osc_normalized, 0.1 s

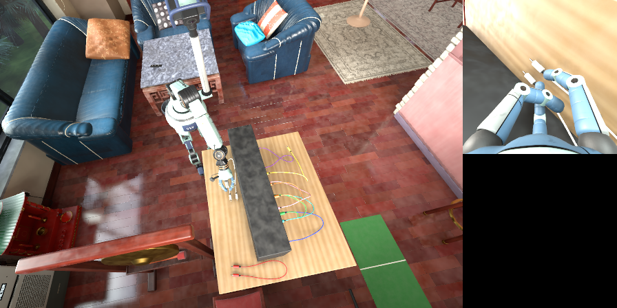R 714 60 51, 58 -14 -80, -78 19 -60, 23, tips 0 28 102, 13 8 147, -13 8 147. Base. Camera 1190 6 1254, -50 12 -86, 38 92 -9

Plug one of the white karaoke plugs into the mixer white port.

[0.000, 0.001, -0.004, 0.000, 0.000, 0.000, 0.68, 0.000, 0.000, 0.000, 0.000, 0.000, 0.000, 0.000, 0.000, 0.000, 0.000, 0.000, 0.000]
